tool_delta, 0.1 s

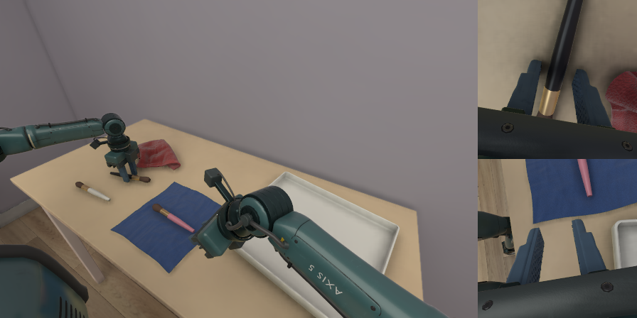R -73 399 294, -56 75 37, 54 -1 84, 32. L -397 533 640, -1 100 0, 26 1 97, 34. Base. Camera 548, 1 58 82, 100 -1 0

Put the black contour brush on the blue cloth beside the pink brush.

R500500500 L500500500500500500474 B500500500
